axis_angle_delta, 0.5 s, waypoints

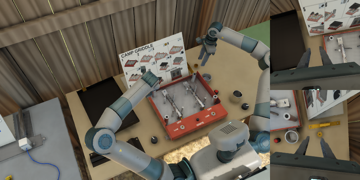R 668 -276 82, 3 11 -99, 96 -28 0, 48. L 520 204 164, 34 0 -94, 1 -100 0, 38. Base. Camera -149 462 1239, 55 -18 -82, -37 -93 -5

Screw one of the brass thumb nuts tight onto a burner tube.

right position: 2.7 1.3 -3.5; rotation: -0.36 0.03 0.93 18.7
left position: 4.0 11.2 2.7; rotation: 0.03 -1.00 -0.02 13.6; gripper: 4.1
base: 0.0 0.0 0.0
